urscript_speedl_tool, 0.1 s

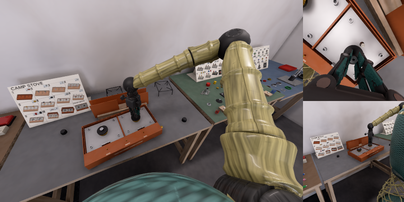R -111 573 500, 0 100 0, 53 0 85, 18. Base. Head -18 43. Camera 692, 0 68 74, 100 0 0

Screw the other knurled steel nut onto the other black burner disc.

speedl(in_tool([0.000, -0.004, 0.025, 0.00, 0.00, 0.00]), a=5)
rq_move(234)
set_base([0.000, 0.000, 0.00])
set_head([0.00, 0.00])
